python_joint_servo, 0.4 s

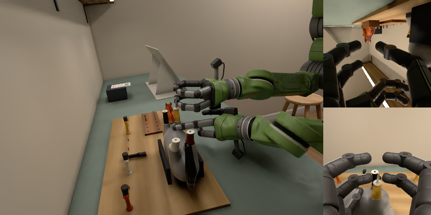R joints -7 -33 30 106 119 21 -41, 566 -203 182, 99 -14 3, -14 -99 0, 15, tips 19 -15 130, 18 16 131, -18 15 131, -18 -15 131. L joints -29 8 -6 97 78 -55 -144, 488 -214 80, 32 -92 -21, 95 32 6, 21, tips 18 4 145, 18 -33 147, -18 -33 146, -18 109 122. Torso joints 688. Base. Camera 733 260 359, -24 -89 -38, -94 31 -12
right.servo_j([-0.124, -0.577, 0.522, 1.844, 2.071, 0.375, -0.720])
right.gripper.move(0.015)
right.move_thumb(0.019, -0.015, 0.130)
right.move_index(0.018, 0.016, 0.131)
right.move_middle(-0.018, 0.015, 0.131)
right.move_ring(-0.018, -0.015, 0.131)
left.servo_j([-0.501, 0.143, -0.099, 1.685, 1.362, -0.955, -2.509])
left.gripper.move(0.021)
left.move_thumb(0.018, 0.004, 0.145)
left.move_index(0.018, -0.033, 0.147)
left.move_middle(-0.018, -0.033, 0.146)
left.move_ring(-0.018, 0.109, 0.122)
torso.move(0.688)
base.move(0.000, 0.000, 0.000)

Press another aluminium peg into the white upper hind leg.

right.servo_j([-0.122, -0.637, 0.651, 1.829, 2.204, 0.419, -0.880])
right.move_middle(-0.018, 0.015, 0.130)
left.servo_j([-0.495, 0.151, -0.112, 1.652, 1.400, -0.969, -2.473])
left.gripper.move(0.022)
left.move_thumb(0.018, 0.005, 0.145)
left.move_middle(-0.018, -0.033, 0.147)
left.move_ring(-0.018, 0.107, 0.124)
